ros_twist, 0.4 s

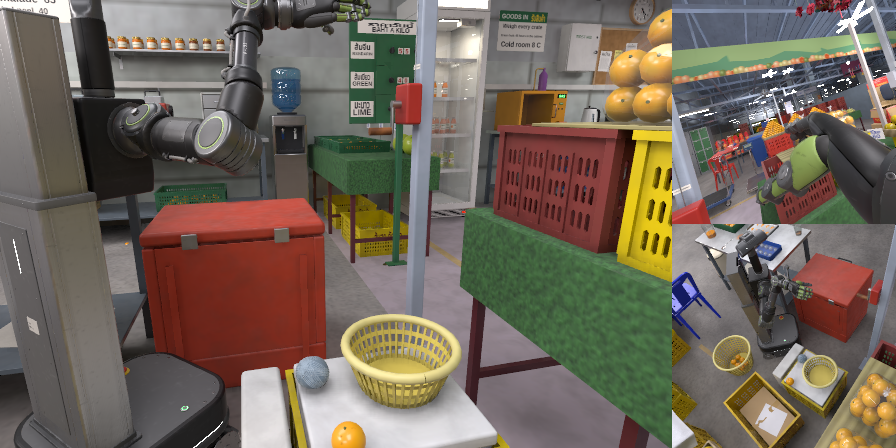R 364 -454 1180, 94 -20 -28, -7 -91 41, 83, tips 16 -2 113, 25 100 110, 7 102 114, -11 102 110, -29 98 91. Camera -470 -947 969, 82 51 -26, 53 -85 -1

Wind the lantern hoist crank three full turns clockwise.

twist: {linear: {x: 0.000, y: 0.000, z: -0.101}, angular: {x: 0.00, y: 0.00, z: 0.00}}
gripper: {position: 0.083}
thumb: {thumb_x: 0.000, thumb_y: 0.000, thumb_z: 0.000}
index: {index_x: 0.000, index_y: 0.000, index_z: 0.000}
middle: {middle_x: 0.000, middle_y: 0.000, middle_z: 0.000}
ring: {ring_x: 0.000, ring_y: 0.000, ring_z: 0.000}
little: {little_x: 0.000, little_y: 0.000, little_z: 0.000}
